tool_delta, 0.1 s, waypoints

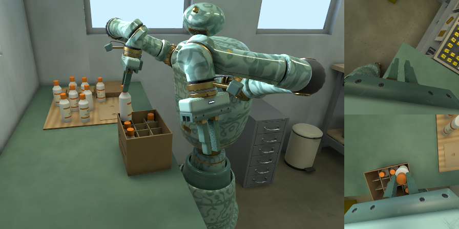R -169 340 949, -22 97 -8, -32 1 95, 25. L 102 323 511, 20 94 -29, -84 1 -54, 16. Base. Camera 617, 2 43 90, 100 -4 0

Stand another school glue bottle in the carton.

R496501518499500502475 L500500500 B500500501
